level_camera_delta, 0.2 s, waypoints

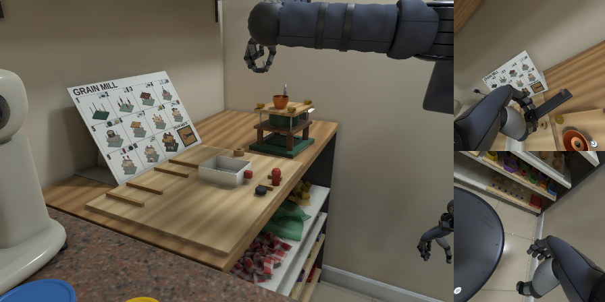R 780 821 1004, 24 93 -28, -61 37 70, 60, tips 15 9 125, 21 84 126, 4 85 125, -12 85 122, -28 87 109. L 107 117 1076, -1 100 3, 97 2 -25, 20, tips 15 -29 124, 24 -64 126, 6 -64 125, -10 -43 56, -22 -42 51. Camera 1308, 0 35 94, 100 1 0

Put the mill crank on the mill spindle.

R500500500500500500499t500500500i500499500m500499500r500500500l500500500 L543485525501513500485t503475490i498514495m500514494r500500500l501501501
